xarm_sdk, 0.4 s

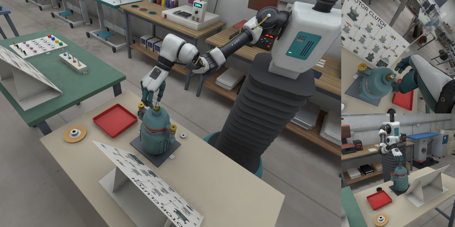R 562 -456 296, 0 -1 -100, 98 -22 1, 33, tips 15 23 124, 24 71 125, 6 71 125, -10 40 66, -22 39 60. Base. Camera 1012 -185 770, -64 -28 -71, -47 88 8
arm.set_servo_cartesian([562.4, -456.3, 295.7, 179.6, 0.6, 77.3])
arm.set_gripper_position(290)
arm.move_thumb(14.8, 23.0, 124.5)
arm.move_index(23.6, 71.0, 125.4)
arm.move_middle(6.2, 70.6, 125.4)
arm.move_ring(-9.9, 40.5, 66.2)
arm.move_little(-21.5, 39.3, 59.9)
base.move(0.0, 0.0, 0.0)

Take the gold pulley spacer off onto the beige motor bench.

arm.set_servo_cartesian([561.4, -446.2, 270.7, 179.8, 0.3, 77.8])
arm.set_gripper_position(180)
arm.move_thumb(14.8, 29.0, 124.5)
arm.move_index(23.6, 61.0, 125.4)
arm.move_middle(6.2, 65.6, 125.4)
arm.move_ring(-9.9, 40.5, 66.7)
arm.move_little(-21.3, 39.4, 60.0)
base.move(0.1, 0.2, 0.0)
